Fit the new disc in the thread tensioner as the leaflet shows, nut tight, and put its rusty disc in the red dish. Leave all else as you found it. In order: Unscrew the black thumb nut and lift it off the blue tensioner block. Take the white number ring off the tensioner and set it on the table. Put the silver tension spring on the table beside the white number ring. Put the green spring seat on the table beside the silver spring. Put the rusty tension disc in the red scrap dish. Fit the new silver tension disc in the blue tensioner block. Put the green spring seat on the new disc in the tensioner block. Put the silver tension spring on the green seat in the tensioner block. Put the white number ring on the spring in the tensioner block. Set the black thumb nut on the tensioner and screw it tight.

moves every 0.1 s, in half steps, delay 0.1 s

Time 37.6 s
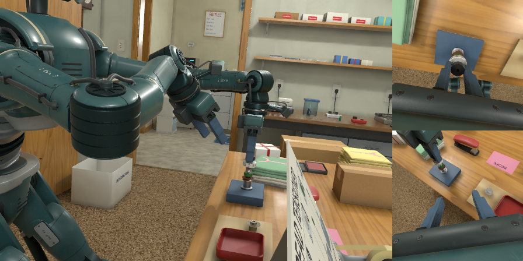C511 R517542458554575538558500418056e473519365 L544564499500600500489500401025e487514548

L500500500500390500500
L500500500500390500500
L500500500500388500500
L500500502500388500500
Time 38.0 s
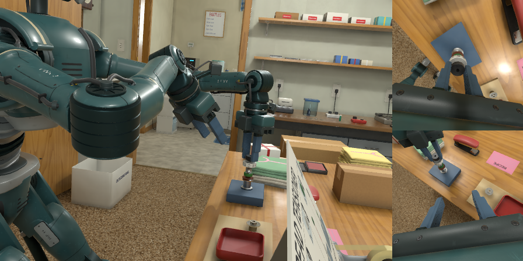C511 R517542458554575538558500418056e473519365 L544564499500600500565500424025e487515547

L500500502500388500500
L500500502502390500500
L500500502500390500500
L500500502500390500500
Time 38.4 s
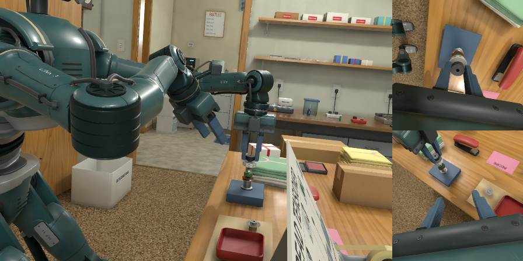C511 R517542457554575538558500418056e473519365 L544564499500600500599500486025e487517547

L500500502500388500500e499516496
L498500502500388500500
L498500502500390502500
L498500502500388502500
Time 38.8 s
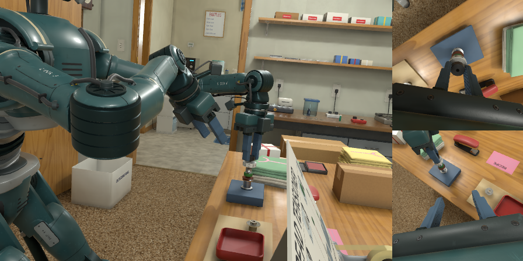C511 R517542458554575538558500418056e473519365 L545564499501600500571500570025e487519546

L498500502500388500500
L498500502500390502500
L498500500500390502500
L498500500500388500500
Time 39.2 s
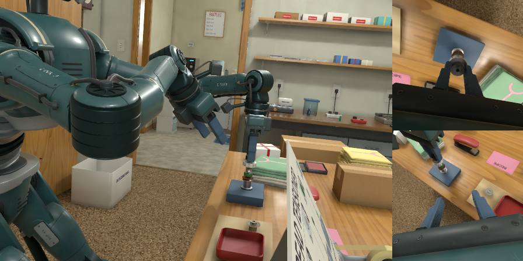C511 R517542458554575538558500418056e473519365 L545564499500600500497500600025e487521546

L498500500500390500500
L498500500500390502500
L498500500500390500500
L498500500500388500500
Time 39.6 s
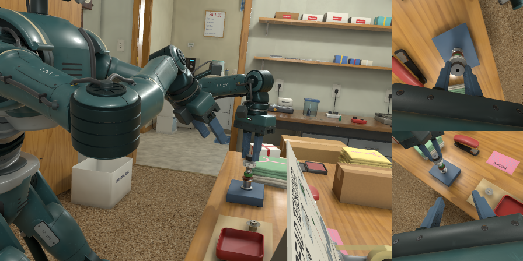C511 R517542458554575538558500418056e473519365 L544564499500600500425500566025e487523545

L500500498498388500500e498518491
L500500498500390500500
L500500500500390500500
L500500500500396500500
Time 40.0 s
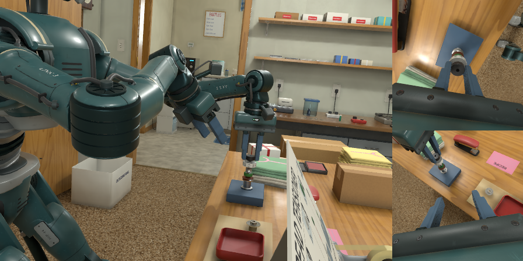C511 R517542458554575538558500418056e473519365 L544564499500600500401500490025e486526543

L500498500500434500500
L500496498
L500494500
L500494500
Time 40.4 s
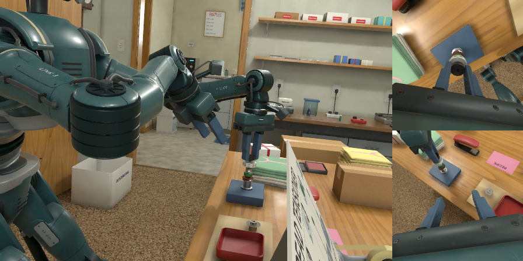C511 R517542458554575538558500418056e473519365 L544563499500600501417500444025e486527542

hold
L502498500
hold
hold
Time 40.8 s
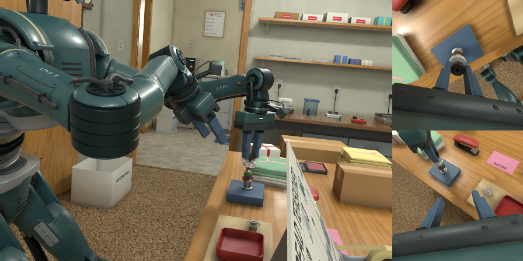C511 R517542458554575538558500418056e473519365 L544563499500600501417500444025e486527542

R509502514 L500484500
R519506528502498500500 L501470504
R526508542502494498500 L504466523
R529510549502492498500 L508474544
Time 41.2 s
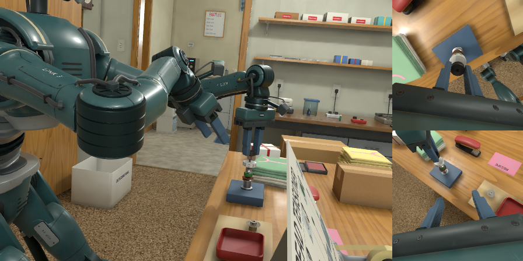C511 R519542460554575539558500419056e475519367 L545559499500600501417500444025e487525542

R532510555502492498500 L513482570
R535510558500494498500 L517490589500498500500
R535512558501494496500 L519492598
R536514556503492496500 L519492598
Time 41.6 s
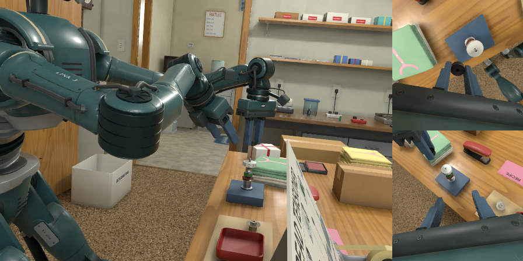C511 R526545472552574543563501422056e480521377 L547555513500600500417500444025e485522549

R533518549502492498500 L518492595
R532520547502494498500 L516492593
R527520540502494498500 L514492576
R524520533502496498500 L510494551
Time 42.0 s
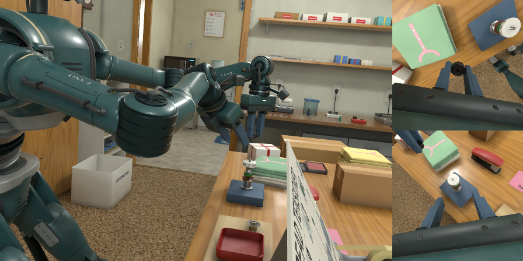C511 R533548483551572546567500425056e484523387 L551553534500600500417500444025e483519557

R523522529502496498500 L505496525
R521526527502496498500 L502500509
R518524522500496498500
R513518515500496498500
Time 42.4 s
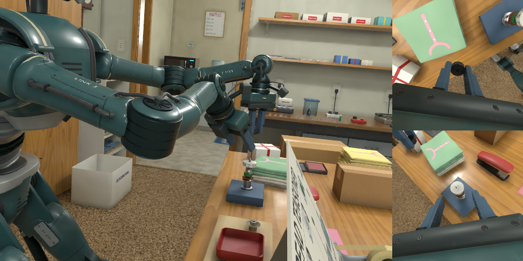C511 R538553489550571549569501427056e485526393 L553552541500600500417500443025e482517559

R506508509
hold
hold
hold
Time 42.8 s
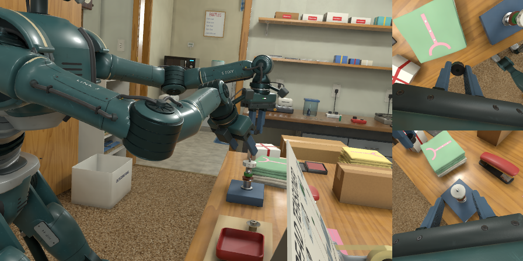C511 R540556492550571550570500429056e485527395 L553553541500600500417500444025e483517559

R509512508
R519524518
R522532525
R522532525
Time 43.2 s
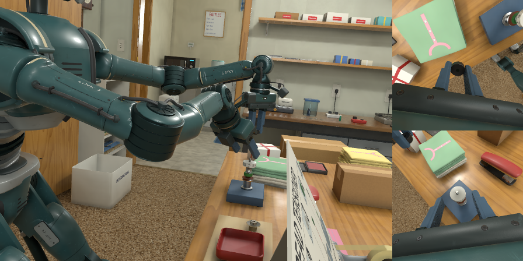C511 R543559494550571550570501429056e485528397 L553553541500600500417500444025e483517559

R517528520
R513522515
R508518510
R505514505
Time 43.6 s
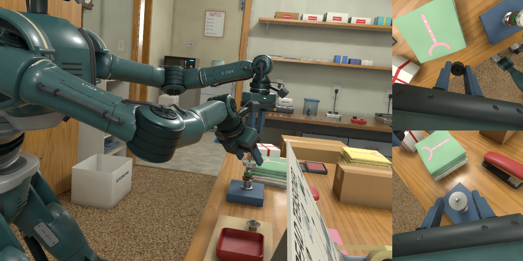C511 R546564498550571550570500429056e486530403 L553553541500600500417500444025e483517559

R504508503
hold
hold
R500500500500500500460
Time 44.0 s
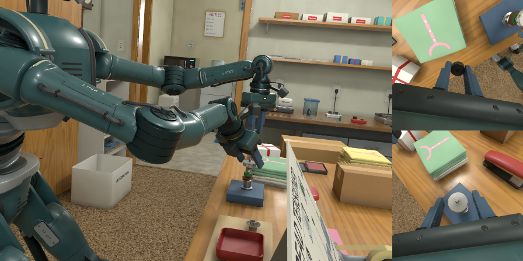C511 R547566498550571550570500429056e485531404 L553553541500600500417500444025e483517559

R500500500500500500460
R500500500500500500460
R500500500500500500460
R500500498500500498463
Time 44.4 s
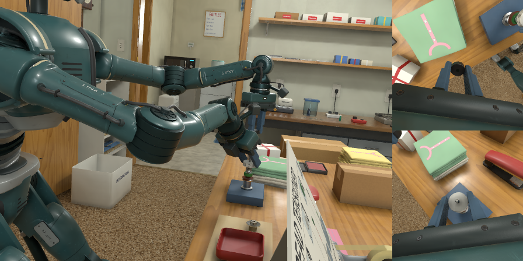C511 R547566499550571550570500429036e485531404 L553553541500600500417500444025e483517559

hold
hold
hold
R500478498
R501456496
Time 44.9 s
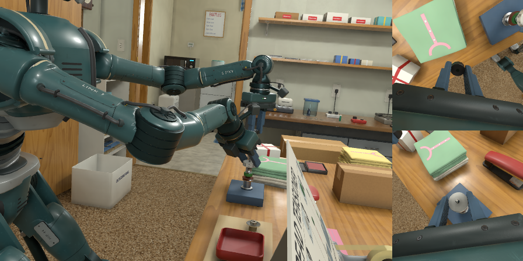C511 R547566499550570550571500429036e485531404 L553553541500600500417500444025e483517559

R505442487500502500500
R510450471498506500500
R517474442500512500500
R526502411500520500500
